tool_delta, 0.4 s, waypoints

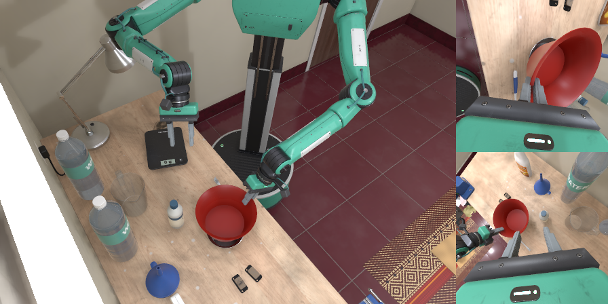R -111 813 671, 6 87 -48, -100 9 3, 49. L 113 1069 613, -41 88 -24, -76 -47 -44, 7. Camera 1189, 3 79 62, 100 -4 0

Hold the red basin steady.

R466473591502499532498 L560458452500508484493
